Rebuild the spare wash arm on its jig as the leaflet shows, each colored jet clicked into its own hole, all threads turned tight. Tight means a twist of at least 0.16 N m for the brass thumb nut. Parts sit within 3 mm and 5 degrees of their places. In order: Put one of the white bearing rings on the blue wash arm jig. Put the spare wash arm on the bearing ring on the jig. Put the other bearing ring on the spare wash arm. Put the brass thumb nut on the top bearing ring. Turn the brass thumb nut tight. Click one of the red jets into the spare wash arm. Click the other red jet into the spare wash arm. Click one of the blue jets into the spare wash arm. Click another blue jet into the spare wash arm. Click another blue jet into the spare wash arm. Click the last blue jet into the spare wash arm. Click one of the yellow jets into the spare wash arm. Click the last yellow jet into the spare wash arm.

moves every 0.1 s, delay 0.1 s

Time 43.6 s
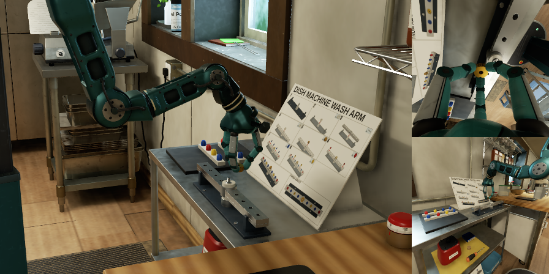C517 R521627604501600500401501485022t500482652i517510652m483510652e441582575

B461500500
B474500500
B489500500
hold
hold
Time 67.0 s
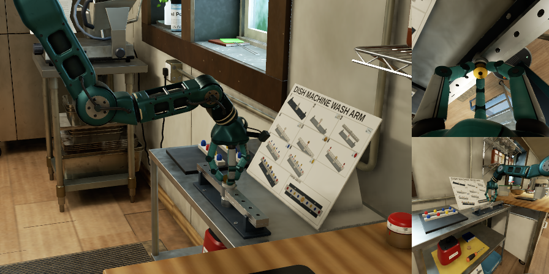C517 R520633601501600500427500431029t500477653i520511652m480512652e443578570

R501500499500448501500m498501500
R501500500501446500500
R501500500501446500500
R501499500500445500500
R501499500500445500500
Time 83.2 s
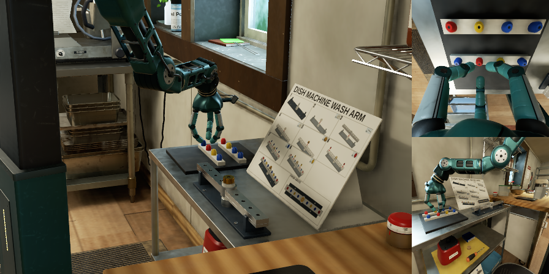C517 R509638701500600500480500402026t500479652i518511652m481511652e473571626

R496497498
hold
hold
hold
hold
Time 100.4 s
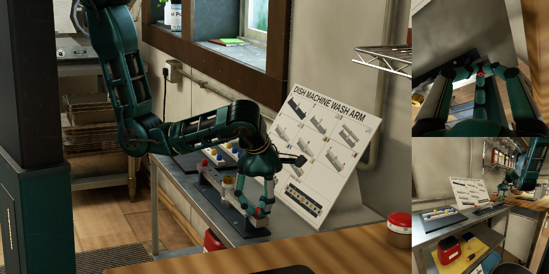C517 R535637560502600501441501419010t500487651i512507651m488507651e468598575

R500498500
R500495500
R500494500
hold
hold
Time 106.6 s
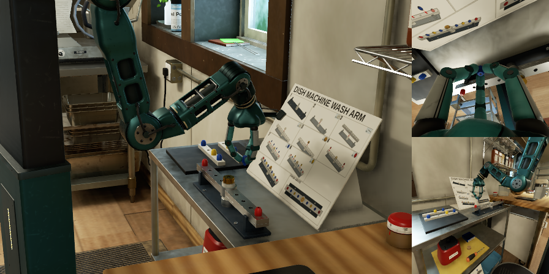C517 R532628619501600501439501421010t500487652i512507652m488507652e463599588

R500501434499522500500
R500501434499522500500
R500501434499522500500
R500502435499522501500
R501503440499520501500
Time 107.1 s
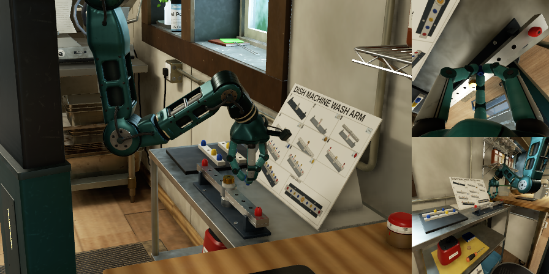C517 R531629584501600502412501452010t500487652i512507652m488507652e457600584

R501504455498515500500
R500505471498509500500
R500504486499504500500
Rt500514493i481489488m518490489
Ri482489489m517491490
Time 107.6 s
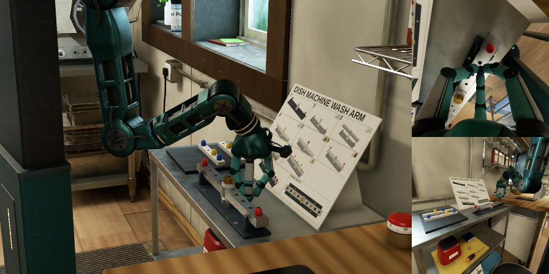C517 R531630570501600501406501466011t500487652i512507652m488507652e457600582

R500500500499500500500i482489488
Ri482489488
R500501500
R501506501
R501511501
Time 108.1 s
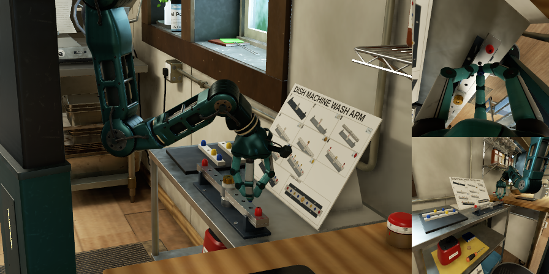C517 R531631570501600500406501466011t500487652i512507652m488507652e457600582

R501514500
R501516500
R500515500
R499513500
R499512500t500516491i480487486m520489487
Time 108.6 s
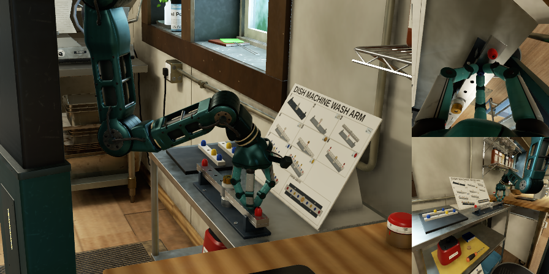C517 R532637570502600500406502466011t500487652i512507652m488507651e455600583

R500510500t500517490i477487484m522487485
R500505500t500519488i475485482m524486483
R500498500t500519489
R500495500
R500494500t500517491i477487485m521488486
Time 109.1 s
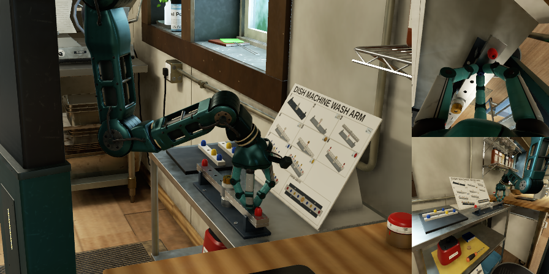C517 R531637570500600500406500466010t500487651i512507651m488507651e455600583

Rt500518489i476486483m523487484
Rt500520489i475485482m524486483
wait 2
Rt500510495i486492492m513493493
R500495500t500499500i499500500m501500500
R500487500i501500500m499500500
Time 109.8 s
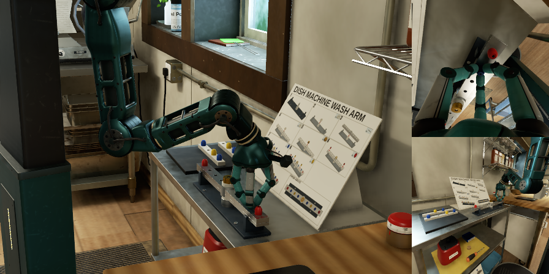C517 R531636570500600500406500466013t500486652i513507652m487508652e455600583

R500480503t500499499i501501499m499501499
R498481523500496501500t500495500i504502500m496502500
R498485545500491501500t500494501i505503501m495503501
R498491558500488500500t500495501
R497497563501487500500i503502500
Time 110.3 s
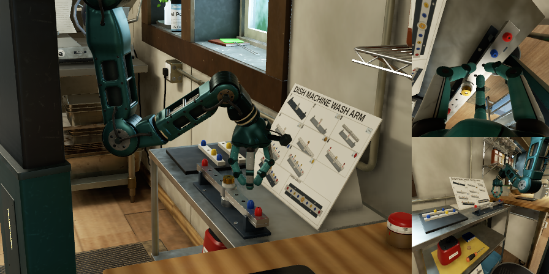C517 R531627586501600499410501456022t500480652i517510652m483510652e457600584

R497499565501487500500t500498500i502501500
R498500564501487501500
R498501564501487501500
R498501564501487500500
R498500565501487500500
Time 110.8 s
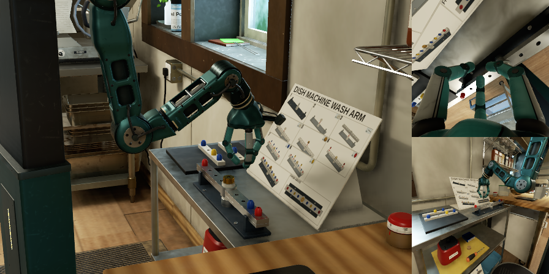C517 R530626622501600500424500435025t500479652i518511652m482510652e462599589

R498500565501487500500
R498501564501487500500
R498501564501487500500
R498501564501488500500
R498501564501487500500
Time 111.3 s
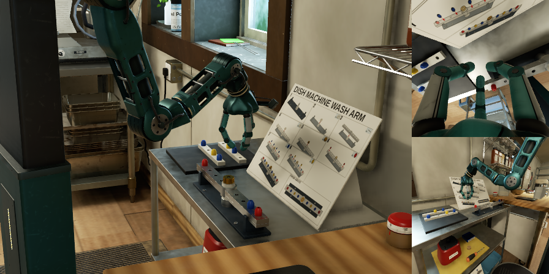C517 R529626657501600500442500419025t500479652i518511652m482510652e473595604

R498501564501487500500
R498504564501487500500
R499512560501488500500
R499520552501490500500
R499522534501493500500
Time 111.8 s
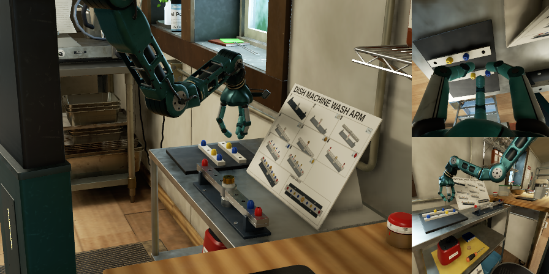C517 R529631690500600500462500408025t500479652i518511652m482510652e481584623

R500520515
R501512504501499500500
R501504500
hold
hold
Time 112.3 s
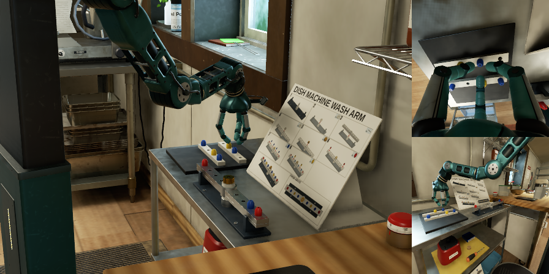C517 R529637695500600500465500406025t500479652i518511652m482510652e482583626

R501507501
R501515501
R501517501
R500516500
R500510500
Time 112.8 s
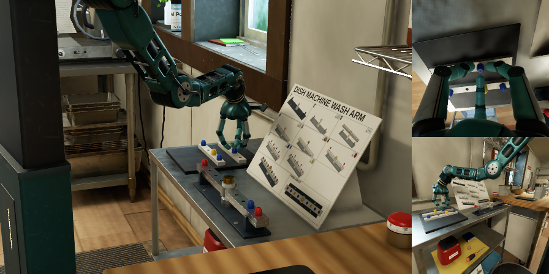C517 R529643695500600500465500406025t500479652i518511652m482510652e482582626

hold
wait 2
Rt500502500i498499500m502499500
Rt500505500i496498500m504498500
hold
Rt500505500i496498500m504497500
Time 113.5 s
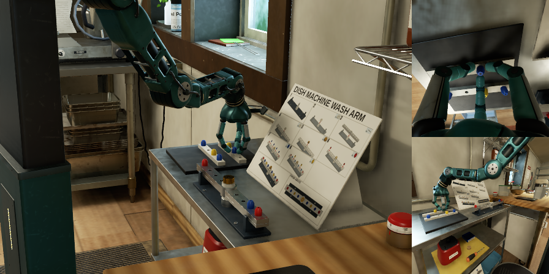C517 R529644695500600500465500406020t500482652i516509652m485509653e482582626

Rt500505500i496498500m504497500
Rt500505500i496498500m505497500
Rt500501499i498499499m502499499
R500499499t500508495i489494493m512493492
R500492499t500516491i479488486m521488485
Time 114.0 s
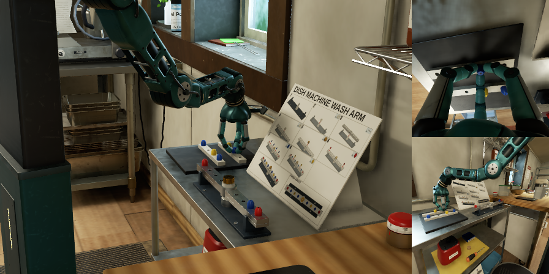C517 R529644695500600500465500406014t500485653i514508653m487508653e482582626

R500483497t500521488i474485482m526485481
R500475481
R499472463
R498479448t500519489i476486483
R498486441
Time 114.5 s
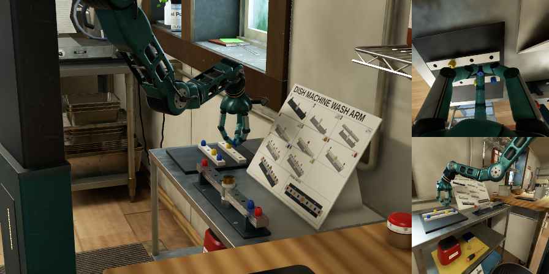C517 R529633684501600501465501406011t500487652i512507652m488507652e478589616

R497491438
R497494438
R498495438
R498495439
R498495438
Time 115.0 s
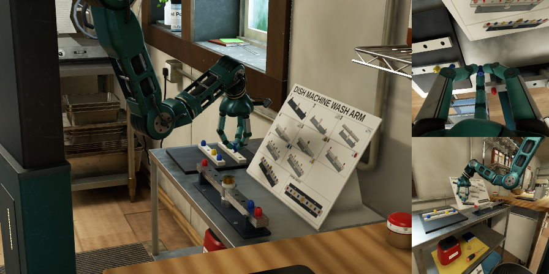C517 R527628650501600501465501406011t500487652i512507652m488507652e469597597

R498495438499501501500
R498495438
R498495438
R498495438499500500500
R498497438
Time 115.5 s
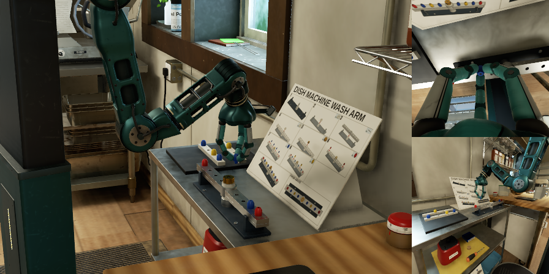C517 R525625616500600501464501407011t500487652i512507652m488507652e461600587

R498502441
R498509447
R499513464
R500514481
R500510492t500517491i479488486m522487485
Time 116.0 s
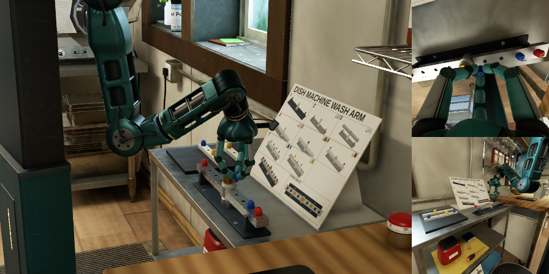C517 R524629590500600501464501407011t500487652i512507652m488507652e458600583

Rt500514493i482490489m519489488
Rt500513493i483490489m518489488
hold
hold
R501506501
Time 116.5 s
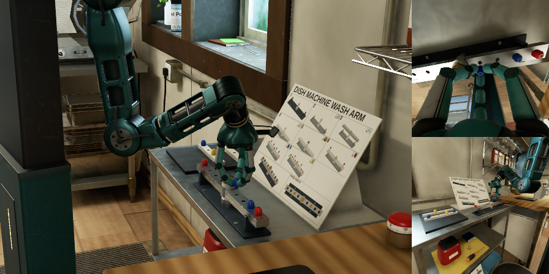C517 R524630589500600500464500407011t500486652i512507652m488507652e458600583

R501512502
R501515501
R500515500
R500514500
R500512500
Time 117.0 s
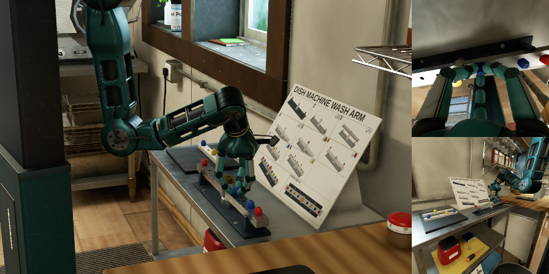C517 R524637590500600501464501407011t500487651i512507651m488507652e456600584

R500512500t500515492i481489488m520488487
R500510500t500517491i478487485m523487485
R500504500t500519489i476486483m525485483
R500498500
R500495500
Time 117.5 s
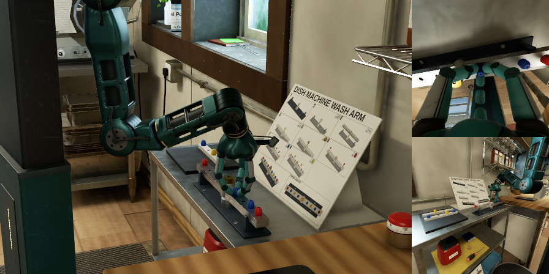C517 R524637590500600500464500407010t500487651i512507651m488507651e456600584

R500494500t500517491i478488486m523487485
Rt500518490i477487484m524486483
Rt500519489i476486483m525485482
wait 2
Rt500510495i487492492m514492492
R500494500t500500501i500500501m501500500
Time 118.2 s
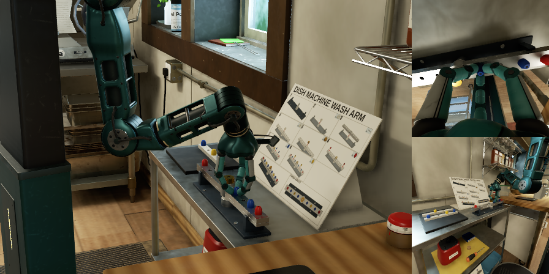C517 R524636590500600500464500407011t500487651i512507651m488507652e456600584

R500488500t500499500i501500500m499500500
R500480503t500499499i501501499m499501499
R497478519t500496500i503502500m497502500
R496479537t500494500i505503500m495503500
R495486550t500495501i504503501
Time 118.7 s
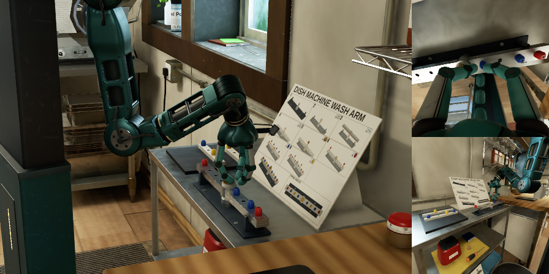C517 R524627595501600500464500407016t500483652i514508652m486508652e459600584

R493493558
R493498561m498501501
R493500561t500499500
R493500560
R494500560501499500500
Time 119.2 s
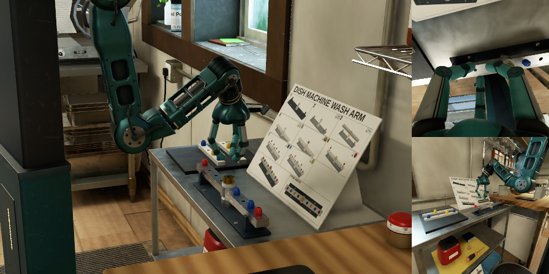C517 R521624627500600500464500407025t500479652i518510652m482510653e462599590

R494501561
R494501561
R494503561
R494507559
R495517553
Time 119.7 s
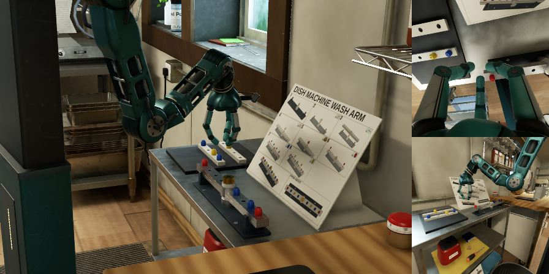C517 R517625661500600500465500407025t500479652i518510652m482511653e469596605

R496525544
R497526527
R499521511
R501512502
hold
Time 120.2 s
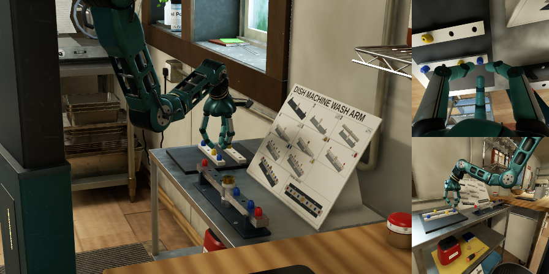C517 R516636678500600500465500406025t500479652i518510652m482511653e470594610

hold
hold
R501508500
R501515500
R500518500
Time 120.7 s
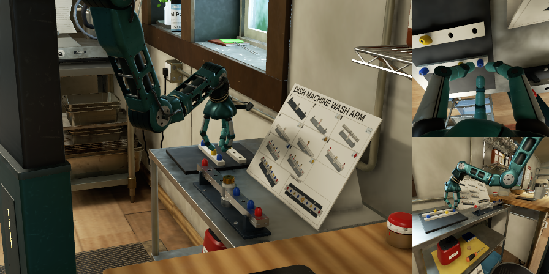C517 R516639677500600500464500407025t500479652i518510652m482511653e470594610

R500516500
R500510500
hold
hold
hold
